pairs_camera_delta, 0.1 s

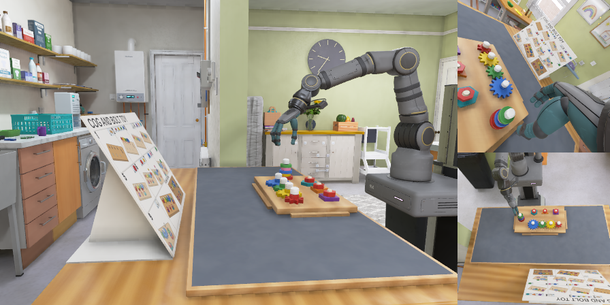R 190 -36 1020, -1 99 15, -90 6 -43, 48, tips 13 9 105, 18 70 106, 3 69 106. Base. Camera 265, 1 -99 -14

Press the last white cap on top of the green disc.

position x=+3 y=-42 z=+44 rotation rx=+0.0 ry=+7.3 rz=+1.1 grip=+3 thumb thumb_x=+0 thumb_y=-2 thumb_z=+0 index index_x=+0 index_y=+1 index_z=+0 middle middle_x=+0 middle_y=+1 middle_z=+0 | base forward=+0 left=+0 turn_left=+0.0
